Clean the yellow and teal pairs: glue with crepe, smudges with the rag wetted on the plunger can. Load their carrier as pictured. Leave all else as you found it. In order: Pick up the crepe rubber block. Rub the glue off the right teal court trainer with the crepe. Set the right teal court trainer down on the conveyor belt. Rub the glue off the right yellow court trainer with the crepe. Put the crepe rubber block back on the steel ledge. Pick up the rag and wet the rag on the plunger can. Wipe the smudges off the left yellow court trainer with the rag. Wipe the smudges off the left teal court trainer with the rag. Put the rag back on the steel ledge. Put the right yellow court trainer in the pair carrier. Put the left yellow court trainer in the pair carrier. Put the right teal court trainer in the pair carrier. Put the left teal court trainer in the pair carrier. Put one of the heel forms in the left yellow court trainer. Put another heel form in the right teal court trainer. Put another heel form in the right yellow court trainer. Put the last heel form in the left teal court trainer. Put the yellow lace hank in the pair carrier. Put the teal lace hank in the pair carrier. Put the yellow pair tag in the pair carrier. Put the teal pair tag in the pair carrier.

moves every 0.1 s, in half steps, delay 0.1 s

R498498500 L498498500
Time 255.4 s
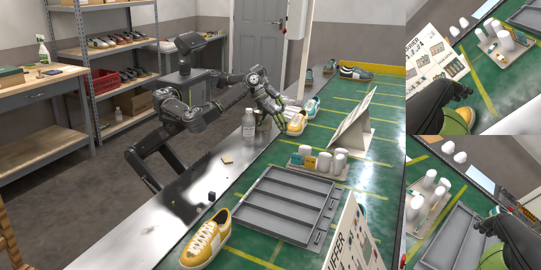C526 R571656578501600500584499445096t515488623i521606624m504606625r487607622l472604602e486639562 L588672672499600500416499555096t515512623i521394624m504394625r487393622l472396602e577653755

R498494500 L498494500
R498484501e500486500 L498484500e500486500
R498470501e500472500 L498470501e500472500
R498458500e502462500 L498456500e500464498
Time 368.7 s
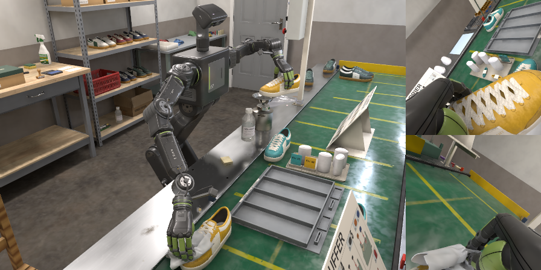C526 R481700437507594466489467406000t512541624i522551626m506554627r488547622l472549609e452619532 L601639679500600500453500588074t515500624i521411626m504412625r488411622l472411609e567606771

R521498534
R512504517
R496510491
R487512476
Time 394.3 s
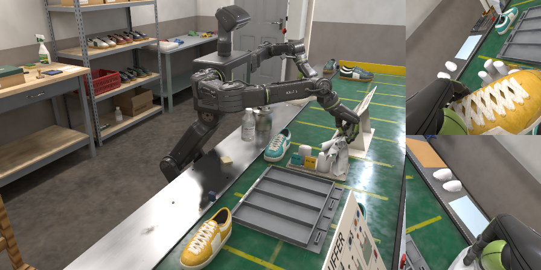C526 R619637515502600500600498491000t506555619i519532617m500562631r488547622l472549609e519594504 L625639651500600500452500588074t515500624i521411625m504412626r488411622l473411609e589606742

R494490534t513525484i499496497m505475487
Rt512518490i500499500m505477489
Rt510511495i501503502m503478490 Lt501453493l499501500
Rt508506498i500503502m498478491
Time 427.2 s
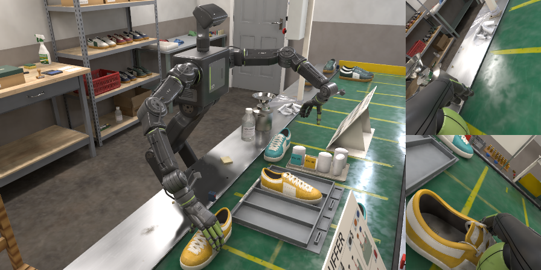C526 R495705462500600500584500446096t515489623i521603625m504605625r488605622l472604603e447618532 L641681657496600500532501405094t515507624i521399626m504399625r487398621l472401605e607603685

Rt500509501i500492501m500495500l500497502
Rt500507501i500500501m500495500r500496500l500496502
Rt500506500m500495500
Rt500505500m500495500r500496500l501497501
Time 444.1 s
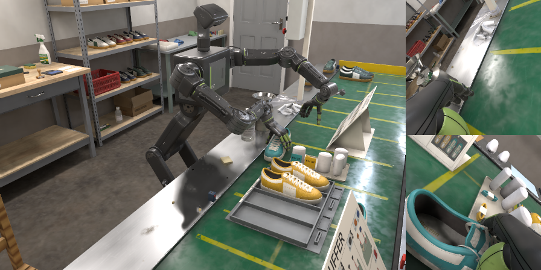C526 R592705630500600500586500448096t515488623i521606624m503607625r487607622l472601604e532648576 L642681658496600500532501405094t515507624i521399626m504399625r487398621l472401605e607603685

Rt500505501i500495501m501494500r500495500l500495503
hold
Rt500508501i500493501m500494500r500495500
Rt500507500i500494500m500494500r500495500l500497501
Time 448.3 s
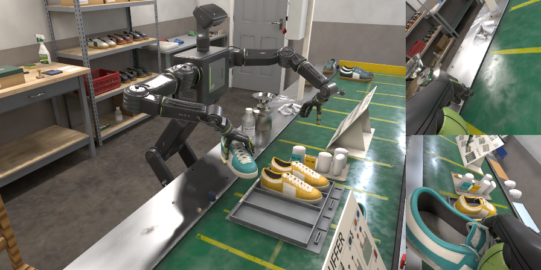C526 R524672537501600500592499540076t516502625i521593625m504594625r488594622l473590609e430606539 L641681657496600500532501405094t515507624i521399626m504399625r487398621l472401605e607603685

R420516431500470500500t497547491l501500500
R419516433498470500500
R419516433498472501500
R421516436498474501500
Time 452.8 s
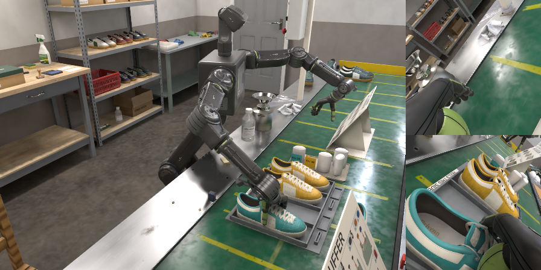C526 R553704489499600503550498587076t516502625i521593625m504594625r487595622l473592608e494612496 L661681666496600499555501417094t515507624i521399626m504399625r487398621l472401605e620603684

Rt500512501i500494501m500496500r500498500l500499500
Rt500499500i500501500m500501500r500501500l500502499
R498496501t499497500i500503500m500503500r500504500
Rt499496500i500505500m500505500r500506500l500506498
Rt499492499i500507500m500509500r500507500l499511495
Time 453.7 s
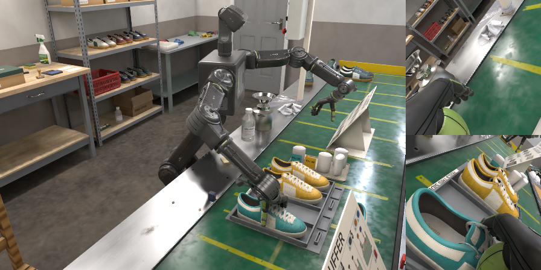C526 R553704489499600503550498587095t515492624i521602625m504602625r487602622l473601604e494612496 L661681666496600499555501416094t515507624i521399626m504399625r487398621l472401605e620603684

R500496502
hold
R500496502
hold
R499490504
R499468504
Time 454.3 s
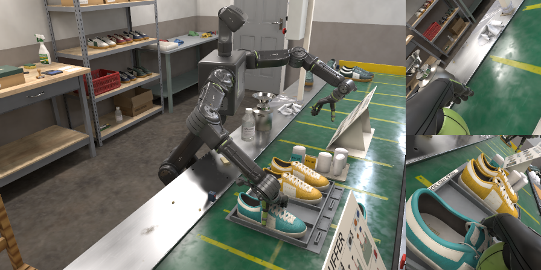C526 R553703489499600503550498587094t515492624i521602626m504602625r487602622l472601604e494612496 L661681666496600499555501417094t515507624i521399626m504399625r487398621l472401605e620603684

R500444502
R507422498500506500500
R520414495500514500500
R533432490500524500500
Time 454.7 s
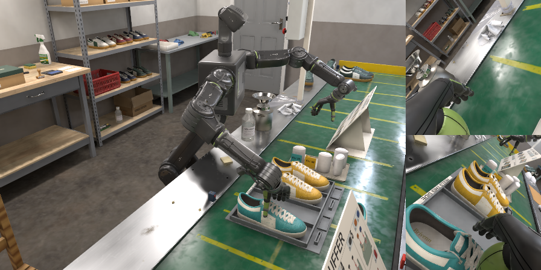C526 R555689488499600503554498584094t515492624i521602626m504602625r487602622l472601604e488607498 L661681666496600499555501417094t515507624i521399626m504399625r487398621l472401605e620603684

R545458486500532500500
R549478483500536500500
R550486481500536500500
R550492481500536498500
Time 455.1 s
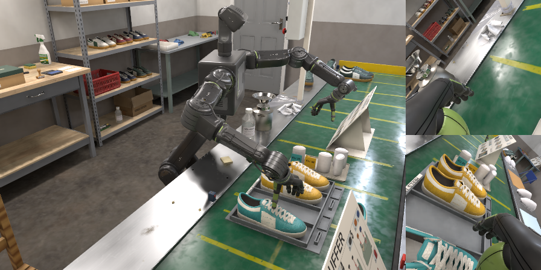C526 R565683484499600503573499568094t515492624i521602626m504602625r487602622l472601604e490608497 L661681666496600499555501417094t515507624i521399626m504399625r487398621l472401605e620603684

R549494483499536498500
R547494483498534500500
R547494483498534500500
R549494483498536500500
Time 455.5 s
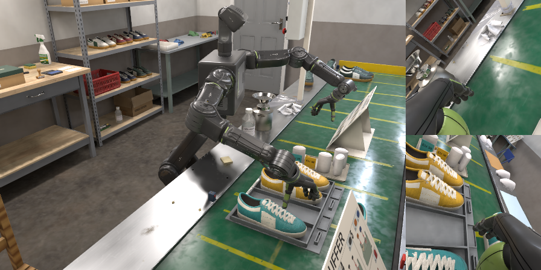C526 R576683479500600502588499547094t515492624i521602626m504602625r487602622l472601604e493609496 L661681666496600499555501416094t515507624i521399626m504399625r487398621l472401605e620603684

R549494483500536500500
R549494483500534498500
R547494483498534500500
R547494483498536500500
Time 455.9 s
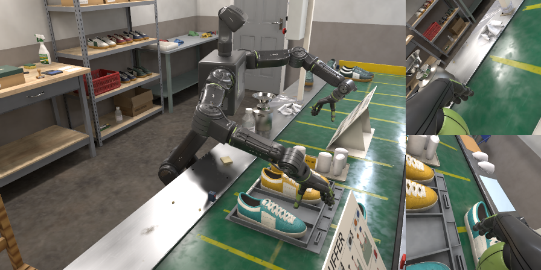C526 R587682475500600502598500522094t515492624i521602626m504602625r487602622l472601604e498611496 L661681666496600499555501416094t515507624i521399626m504399625r487398621l472401605e620603684

R549494485498536500500
R549496485500536500500e536502496
R549496485500536500500
R549494483498536500500
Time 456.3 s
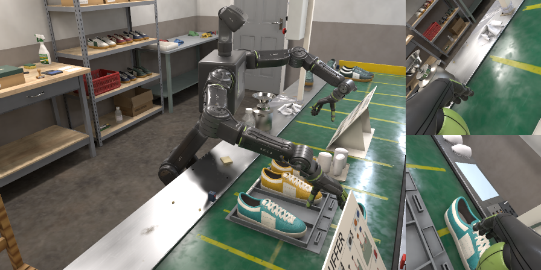C526 R598682471500600501600500495094t515492624i521602626m504602625r487602622l472601604e506612495 L661681666496600499555501417094t515507624i521399626m504399625r487398621l472401605e620603684

R547496485500534500500
R549494483500534500500
R549494483500536500500
R547494485498536500500
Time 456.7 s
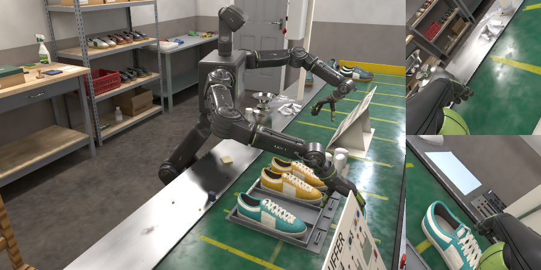C526 R609681467500600501595501469094t515492624i521602626m504602625r487602622l472601604e515614495 L661681666496600499555501416094t515507624i521399626m504399625r487398621l472401605e620603684

R545494486498532500500
R536496488500526500500
R527496492500520500500
R513494497498512500500
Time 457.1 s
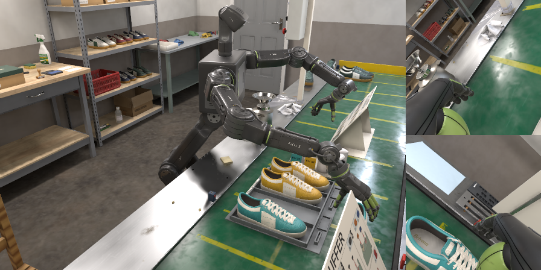C526 R617681464500600500587500450094t515492624i521602626m504602625r487602622l472601604e524615497 L661681666496600499555501417094t515507624i521399626m504399625r487398621l472401605e620603684

hold
hold
hold
hold
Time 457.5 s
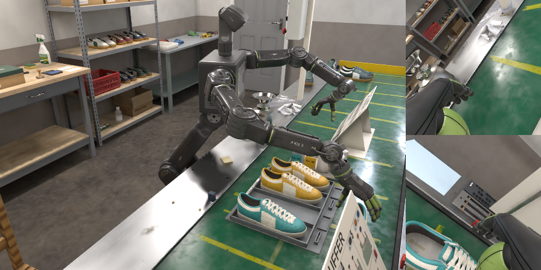C526 R618681464500600500586500449094t515492624i521602626m504602625r487602622l472601604e525615497 L661681666496600499555501417094t515507624i521399626m504399625r487398621l472401605e620603684

hold
R499498504
R499498506
R499498506
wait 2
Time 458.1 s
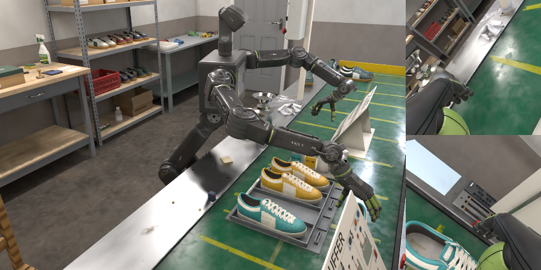C526 R618681464500600500586500449094t515492624i521602626m504602625r487602622l472601604e525615497 L661681666496600499555501417094t515507624i521399626m504399625r487398621l472401605e620603684

R495518503502500500500t500495499i500504499m500505500r500505500l500504498
R493540502e512508503
R493554502500502500500
R495556503500502500500
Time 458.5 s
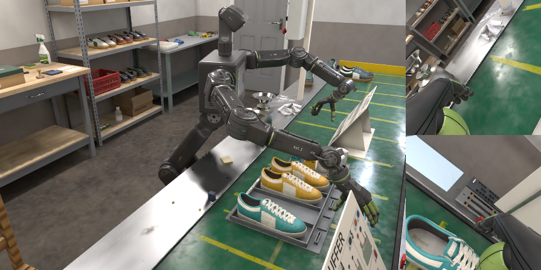C526 R617689464500600500586500448096t515488623i521605624m504606625r487607622l472605602e526617497 L661681666496600499555501416094t515507624i521399626m504399625r487398621l472401605e620603684

R495562503
R498560501
R500552502
R500540502
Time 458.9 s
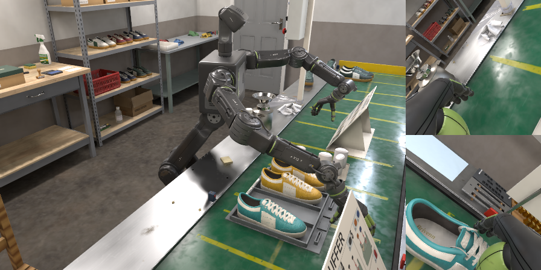C526 R617702464499600501586501448096t515487623i521605624m504606625r487607622l472605602e530622499 L661681666496600499555501417094t515507624i521399626m504399625r487398621l472401605e620603684

R497522503
hold
R497498503
hold
Rt500507502m500495500r501495500l500496502
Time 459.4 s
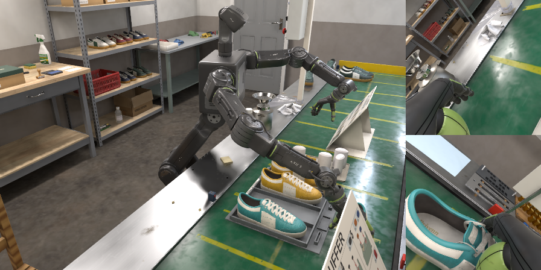C526 R617705464500600501586501448096t515487623i521607624m504606625r487607622l472605602e530624499 L661681666496600499555501417094t515507624i521399626m504399625r487398621l472401605e620603684

hold
Rt500507501m500495500r500495500
Rm500495500r500495500
Rm500501500r500495500
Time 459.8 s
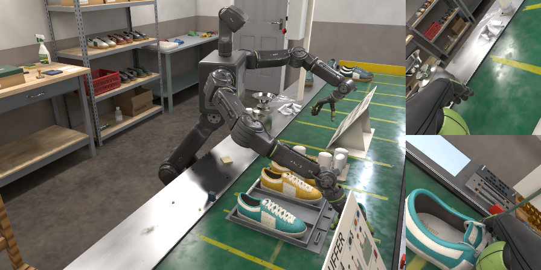C526 R617705464500600501586501448094t515495624i521606624m504602625r488601622l472601604e531624499 L661681666496600499555501417094t515507624i521399626m504399625r487398621l472401605e620603684

Rm500501500r500501500
Rl499504498
hold
Rt500500501i500497501m500499500r500499500
Rt500514503i500490503m500495500r500497501l501500500
Rt500531502i499482504m500490500r500495501l500499501
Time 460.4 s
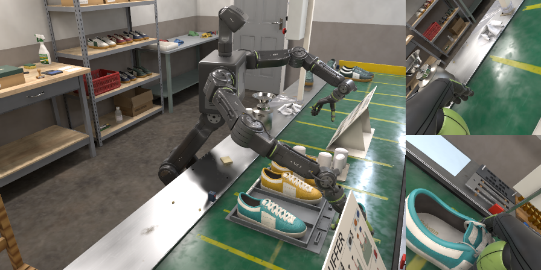C526 R617705464499600501586501448092t515497625i521605624m504602625r488601622l472604602e531624499 L661681666496600499555501417094t515507624i521399626m504399625r487398621l472401605e620603684

Rt501543498i499476505m500487501r500494501l500498501
Rm500488501
Rt502538494i500477503m500486500r500495501l500497502
Rr500495500l500497502
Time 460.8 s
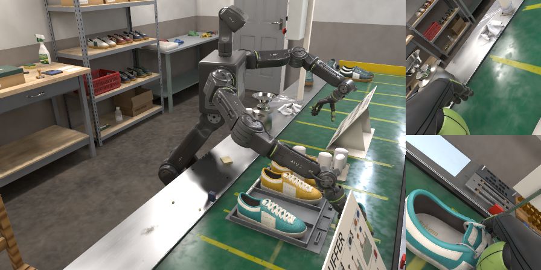C526 R617705464500600501586501448078t515506627i521601626m504599626r487599622l472600605e531624499 L661681666496600499555501417094t515507624i521399626m504399625r487398621l472401605e620603684

hold
Ri499481502l500498501
R497492505r500495500l500498501
R494470507500498500500
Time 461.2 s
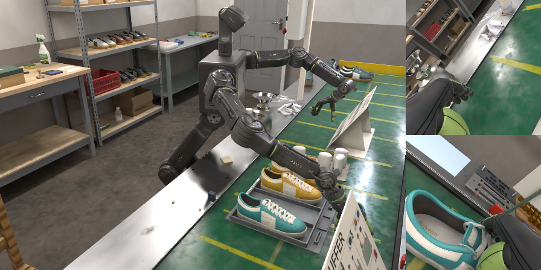C526 R617705464500600501586501448077t516506627i521597626m504598625r487598622l473597606e530624499 L661681666496600499555501417094t515507624i521399626m504399625r487398621l472401605e620603684

R491444510498492500500
R480428522498480500500r501494501l500501500
R467426533500470500500
R460428540500466498500t500540495i500482503
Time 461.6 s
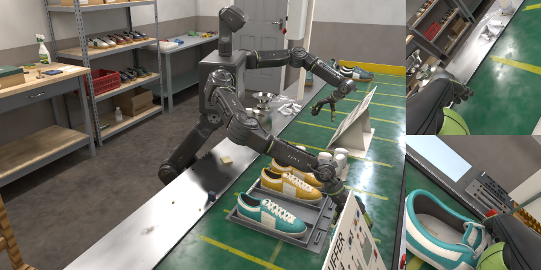C526 R614695467499600500590501457077t516505627i520597626m503597625r487597622l473595607e521618496 L661681666496600499555501417094t515507624i521399626m504399625r487398621l472401605e620603685

R460430540499464498500
R462434540500462500500
R462436540500462500500t500541494m501490500r500496500
R461440542500462500500
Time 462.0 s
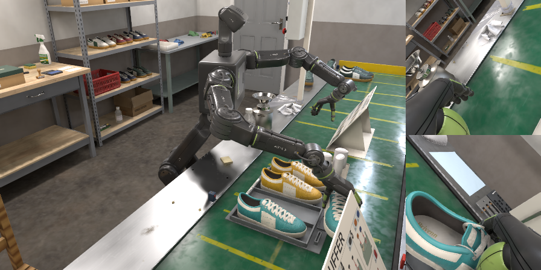C526 R605681475500600500599500483078t515504626i521598627m504596626r488596622l473595607e508613495 L661681666496600499555501417094t515507624i521399626m504399625r487398621l472401605e620603684

R459444542500464500500
R460450540500464500500
R462458540500464500500
R462468540500462500500t503542494r500495500
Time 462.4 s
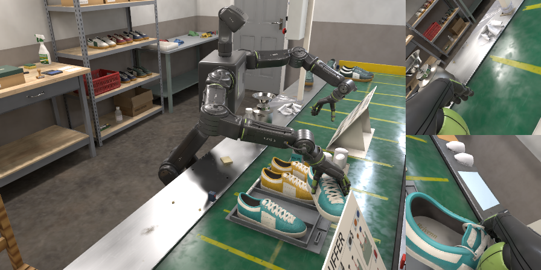C526 R596671483499600499600501510078t514504626i521598627m504596626r487596622l473595607e499610495 L661681666496600499555501417094t515507624i521399626m504399625r487398621l472401605e620603684

R462474540500462498500
R460484540500464498500
R460490540500464500500
R460498540500464502500i499482502r500497501
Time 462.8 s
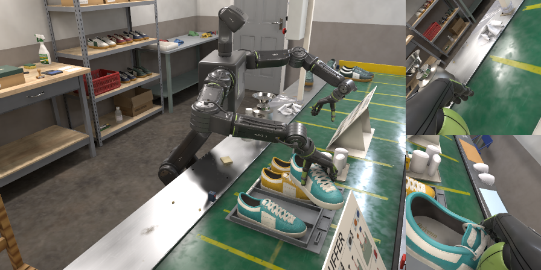C526 R588668491500600499593500536078t515504626i521598627m504596626r487596621l473595607e493608496 L661681666496600499555501417094t515507624i521399626m504399625r487398621l472401605e620603684

R462506540500464500500
R462514540500464500500t503542494r500495501
R462520540500464500500
R460522540500464500500
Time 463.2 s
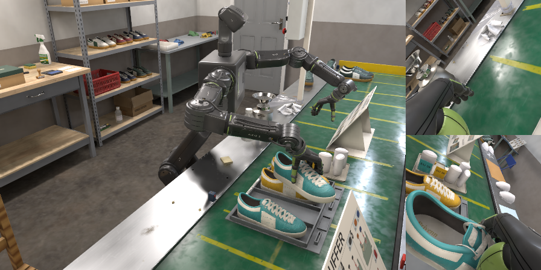C526 R580670499500600499580500560077t516505626i521597627m504597626r487597622l473595607e490607497 L661681666496600499555501417094t515507624i521399626m504399625r487398621l472401605e620603684

R460524540500464500500
R462524538500464500500
R462522536500466502500
R470516530500472502500
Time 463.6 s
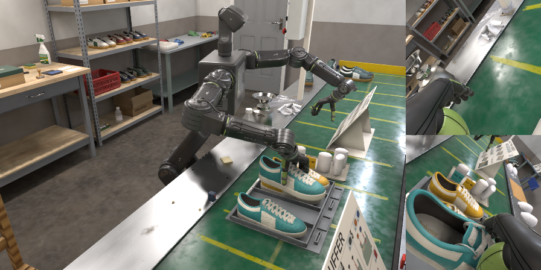C526 R571676507500600500560500580077t516505626i521597626m504597626r487597622l473595607e488607498 L661681666496600499555501417094t515507624i521399626m504399625r487398621l472401605e620603684

R478512523500480500500
R486504515500490500500
hold
hold
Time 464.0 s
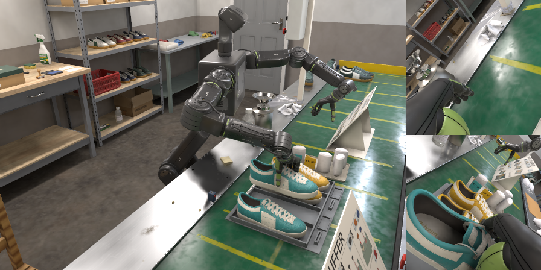C526 R567679511500600500550500587077t516505626i520597626m504597626r487597622l473595607e488607498 L661681666496600499555501417094t515507624i521399626m504399625r487398621l472401605e620603684

Rt500541494i500484502m500489499
R500496502
hold
R503510503502500500500
R510536502506500501500
R510564502508500502500
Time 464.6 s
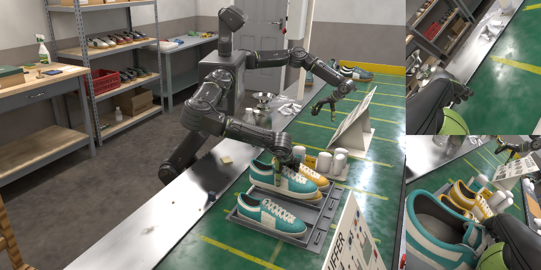C526 R568681511500600501550499587077t516505626i521597626m504597625r487597622l473595607e490608497 L661681666496600499555501416094t515507624i521399626m504399625r487398621l472401605e620603684

R506584501
R502584500e539520491
R500570502
R500548502
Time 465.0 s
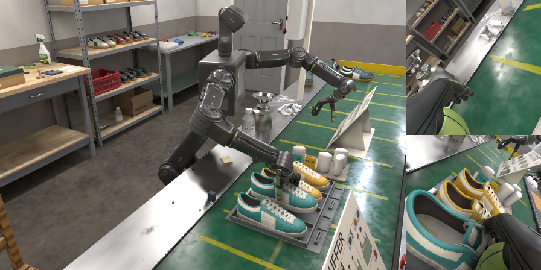C526 R569699511498600504550497587077t516505626i521597626m504597625r487597622l473595607e498613496 L661681666496600499555501416094t515507624i521399626m504399625r487398621l472401605e620603684

R495534505
R498516501
hold
hold
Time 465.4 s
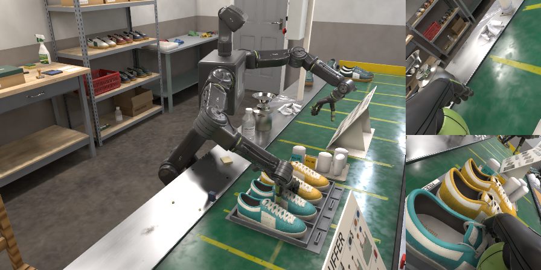C526 R569704511499600503550498586077t516505626i521598626m504597625r487597622l473595607e500614496 L661681666496600499555501417094t515507624i521399626m504399625r487398621l472401605e620603684

hold
R500498500500500500500
hold
hold
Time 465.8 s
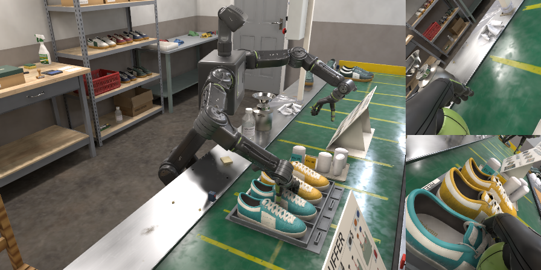C526 R570704511498600502550499587077t516506626i521598626m504598625r487597622l473595607e500614496 L661681666496600499555501417094t515507624i521399626m504399625r487398621l472401605e620603684

hold
Rt499540494i501484503m500488500r501494501
R500496502500500500500
hold
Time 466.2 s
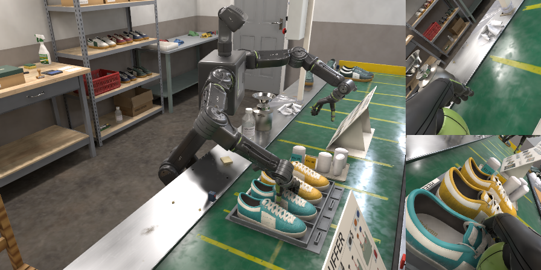C526 R570704511498600502550499586078t516505626i521599626m504597625r488597622l473595607e500614496 L661681666496600499555501416094t515507624i521399626m504399625r487398621l472401605e620603684

hold
hold
R500496502500500500500
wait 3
R500498502t500537496i500485503m500490500r500495501
R498502501t499517500i500493501m500495500r500498500l500501500
R496510501503498497500t500499500i500499500m500501500r500501500
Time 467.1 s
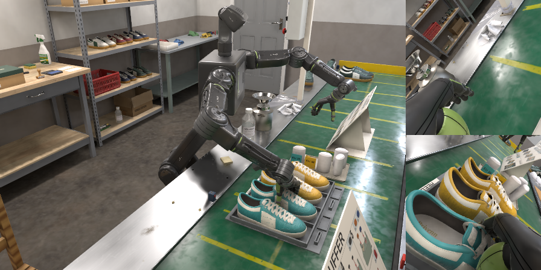C526 R570704511498600502551499586079t516505626i522600626m504597625r488597622l473595607e500614496 L661681666496600499555501417094t515507624i521399626m504399625r487398621l472401605e620603684

R494512501t500499500i500501500m500502500r500502500
Rl500501500
R494506499i500499500
hold
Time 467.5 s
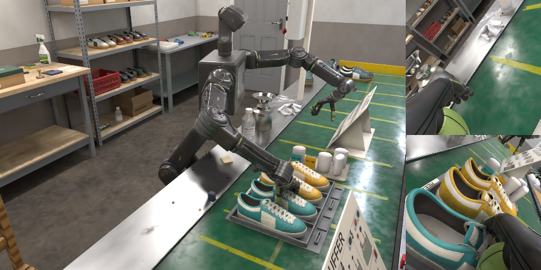C526 R570705511499600504550497587085t516501626i522603625m504599625r488599622l473596606e500615496 L661681666496600499555501417094t515507624i521399626m504399625r487398621l472401605e620603684

Rt500503501
R494500501t500504501i500497501
R494482499t500505501
R494456499t500506501
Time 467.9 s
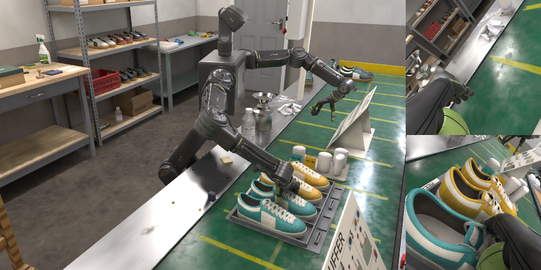C526 R570704511499600504550497587085t515500626i521602626m504599625r488599622l473595607e500614496 L661681666496600499555501417094t515507624i521399626m504399625r487398621l472401605e620603684

R502426507t500505501i501498501
R510408517t500503500
R526414535500498500500t500496499i500499500m500502500r500502500l499506497
R547432554t500491498i499500500r500503500
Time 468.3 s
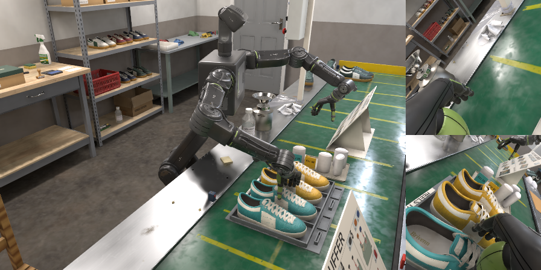C526 R571689513499600503550498587078t516506627i522599626m504599625r488599622l473595607e495610496 L661681666496600499555501416094t515507624i521399626m504399625r487398621l472401605e620603684

R560450568500498500500t500489498i499502499m500502500
R567462574500496500500t500492498
R568470578t500495499
R567474580500498500500r500500499e575506497
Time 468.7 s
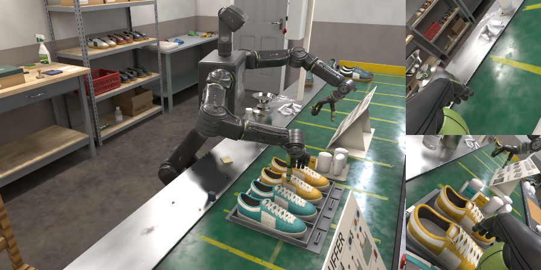C526 R585679527499600503548498588091t515495625i521600626m504601625r488601622l473598605e506612495 L661681666496600499555501417094t515507624i521399626m504399625r487398621l472401605e620603684

R568478578500498498500t500498500
R568484578
R567492580500498500500
R570498579
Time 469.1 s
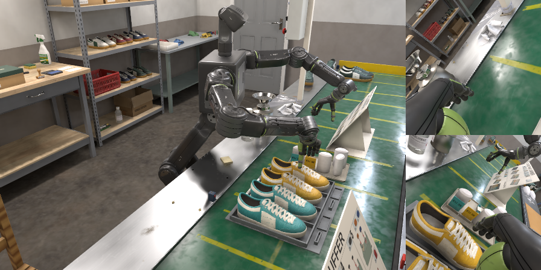C526 R599676544499600503547498588094t515492624i521601625m504601625r488601621l473599605e524614496 L661681666496600499555501417094t515507624i521399626m504399625r487398621l472401605e620603684

R570504579499498498500e593506524
R568510578499496498500
R568516578
R568520578
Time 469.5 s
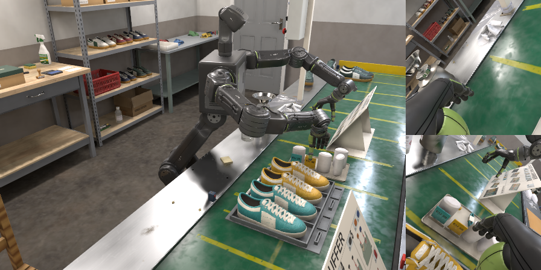C526 R615678560499600502545499589093t515492624i521601625m504601625r488601621l473599605e544616503 L661681666496600499555501417094t515507624i521399626m504399625r487398621l472401605e620603684

R564522575499498498500
R563524571e581514557
R553520560500498498500
R542512547
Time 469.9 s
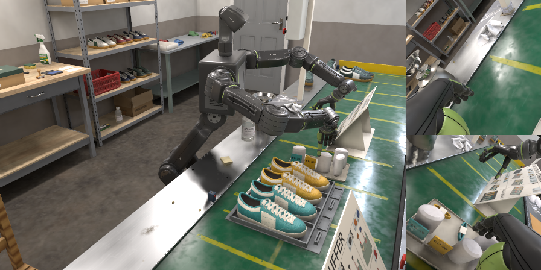C526 R629683576499600501544499590093t515493624i521601625m504601625r488601621l473599605e560620514 L661681666496600499555501417094t515507624i521399626m504399625r487398621l472401605e620603684

R522508528
hold
R498498500
hold
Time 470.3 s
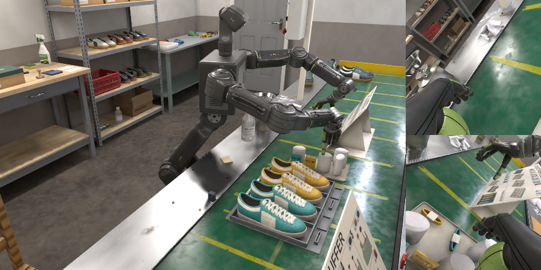C526 R634685581500600501543499590093t515492624i521601625m504601625r488601621l473599605e563621518 L661681666496600499555501417094t515507624i521399626m504399625r487398621l472401605e620603685

hold
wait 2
R499498498
hold
hold
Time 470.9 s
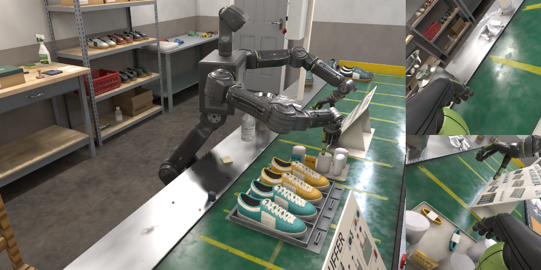C526 R634685581500600501543499590093t515492624i521601625m504601625r488601621l473599605e563621517 L661681666496600499555501417094t515507624i521399626m504399625r487398621l472401605e620603684

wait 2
Rt500499500i500501500r500497501
Rt500498499i501503499m501502500r500477498l501489504
Rt500496499i502504499m502504500r501450481l504459500
Ri502504499m502504500r502447456l507442477
